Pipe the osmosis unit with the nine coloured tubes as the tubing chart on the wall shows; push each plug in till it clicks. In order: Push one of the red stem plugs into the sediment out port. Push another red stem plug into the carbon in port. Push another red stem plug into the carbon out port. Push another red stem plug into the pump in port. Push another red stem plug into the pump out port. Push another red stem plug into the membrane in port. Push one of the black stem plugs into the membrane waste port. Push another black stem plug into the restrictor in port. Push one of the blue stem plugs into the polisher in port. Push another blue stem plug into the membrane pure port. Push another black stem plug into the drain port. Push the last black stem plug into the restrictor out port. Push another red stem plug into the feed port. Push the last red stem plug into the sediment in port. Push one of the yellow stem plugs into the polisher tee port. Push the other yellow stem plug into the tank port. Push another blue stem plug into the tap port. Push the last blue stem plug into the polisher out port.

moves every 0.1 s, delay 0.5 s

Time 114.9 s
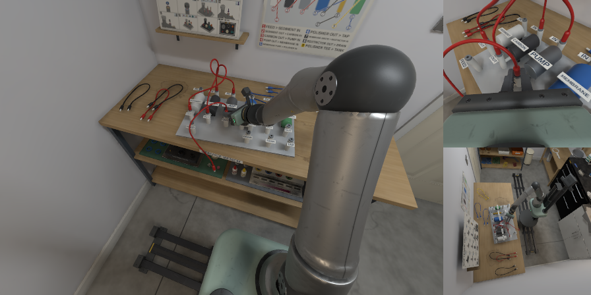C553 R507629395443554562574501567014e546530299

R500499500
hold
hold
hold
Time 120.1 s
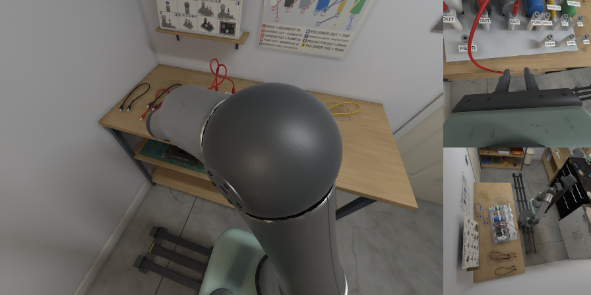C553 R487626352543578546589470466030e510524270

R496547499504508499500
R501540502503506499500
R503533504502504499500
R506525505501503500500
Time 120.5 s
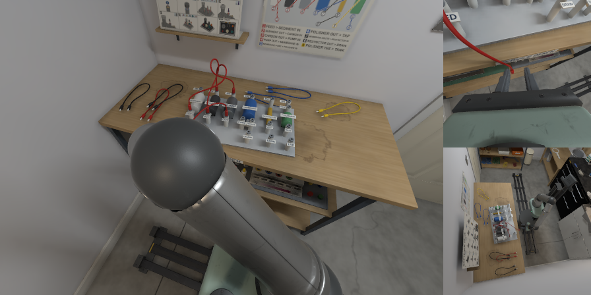C553 R482650349553572545580474447030e490538275

R507516505
R505508503
R502503501500500500500
R500500500
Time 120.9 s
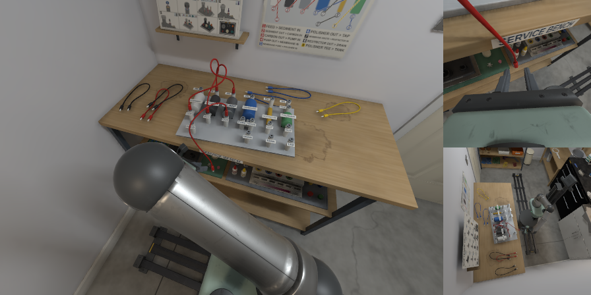C553 R481669349560568543573475437030e476554279

hold
hold
hold
R505506503501500500500
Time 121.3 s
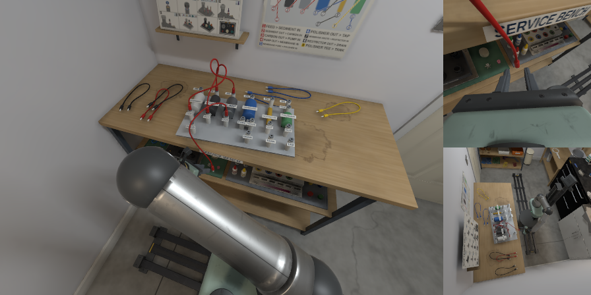C553 R484676351561567542572475435030e473561282

R510511507
R512514508
R511513508
R510511507
R508508506
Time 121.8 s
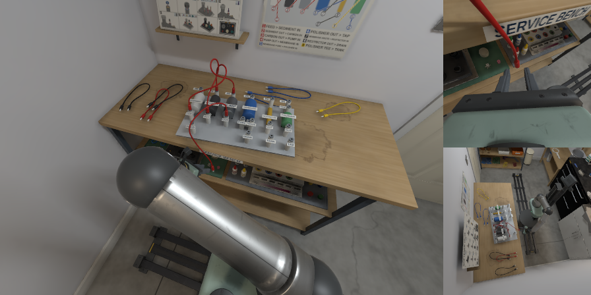C553 R484676351561567542572476435030e473561282

R504504503
hold
hold
R500500500501501500470
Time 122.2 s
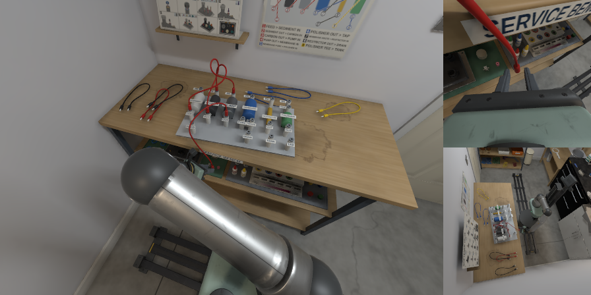C553 R489682354561567542572476435030e471565285

hold
R500500500500500500500
hold
hold
hold
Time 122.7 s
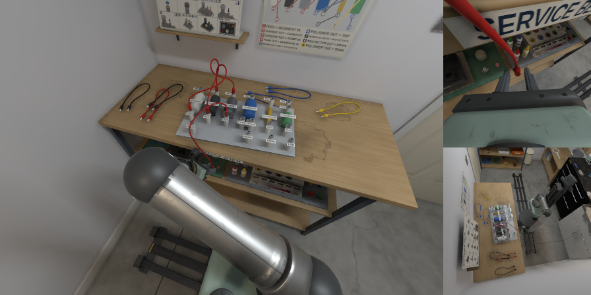C553 R490683356561567542572476435030e471567286

R497491491
R494479483
R494465481
R496454485
R498446490499500501500
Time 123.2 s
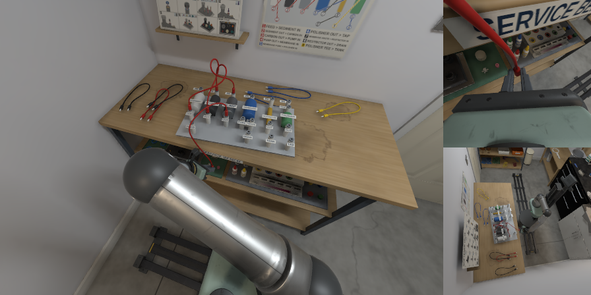C553 R490683356561567542571476434014e471567286

R500443495498499501500
R504443500497496502500
R508444502495493503500
R512445505492491505500
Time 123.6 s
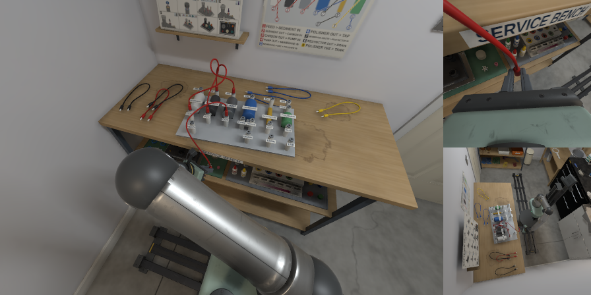C553 R488675350561567543572477434014e473559281

R514446507490489506500
R517447509488487507500
R519449510486486508500
R522452515486484507500
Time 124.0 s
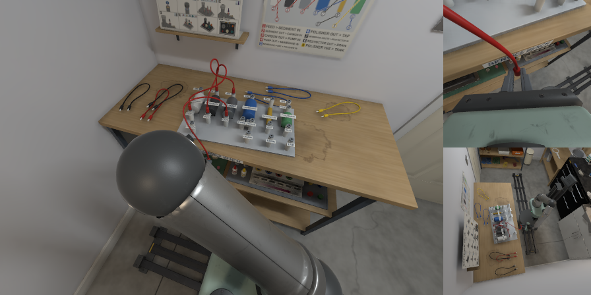C553 R488650347558570543574477437014e487540274

R524455519487482506500
R527460525489479506500
R531466531492477505500
R533477538496475504500
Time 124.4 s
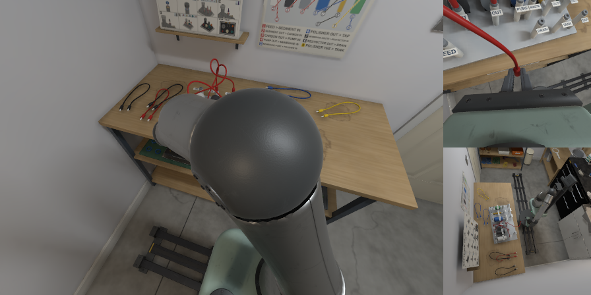C553 R494626350544580540586476455014e511523269

R533486543500474504500
R534494546503474505500
R533499548505474506500
R530503550507475507500
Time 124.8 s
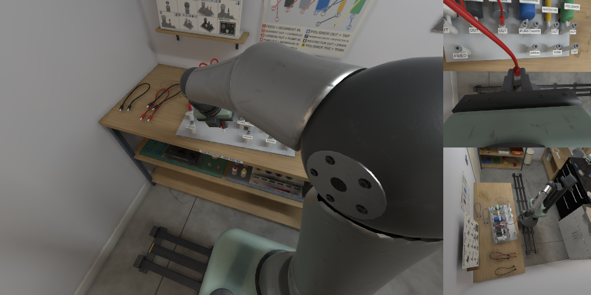C553 R505606358525591533597479484014e529517265

R527505551508477508500
R523506553510478510500
R520508554511479512500
R517511554512481514500e534527547
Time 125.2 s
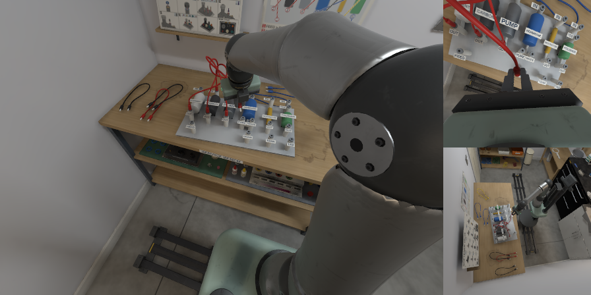C553 R520599376505593536597486522014e535518271

R514514553512483516500
R510518548511485515500
R509522540509488513500
R505525529506491510500
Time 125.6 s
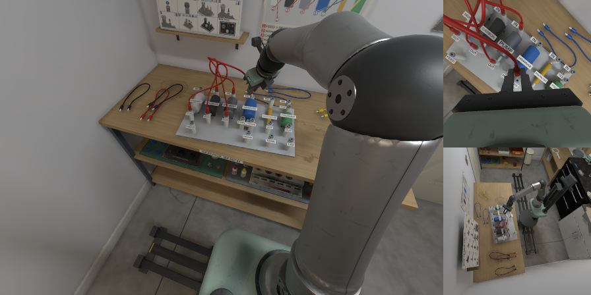C553 R532600399479588544584493554014e543523286

R503527520504493507500
R500524510502496504500
R499519504
R499511501
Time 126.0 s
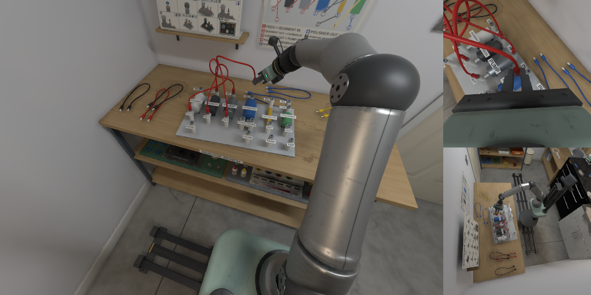C553 R538606421450572548568499573014e559538307

hold
hold
hold
hold
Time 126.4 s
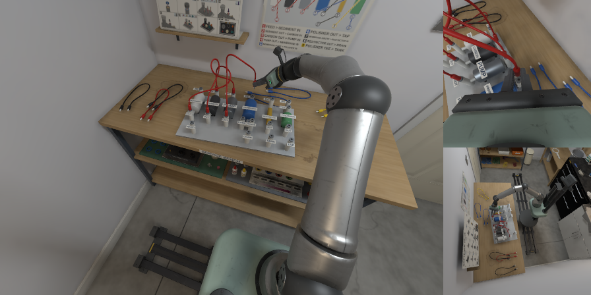C554 R540617431438563547560501580014e568552318

hold
hold
hold
hold
R500502500501500501500
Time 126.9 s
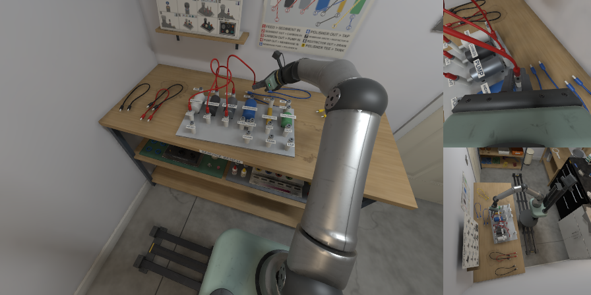C553 R540620431438563547560501580014e568553319

R500505499502500502500
R500506499502500502500
R500505500502500502500
R500505500502500502500
R501505500501500502500
R500505499501500502500
R500506500
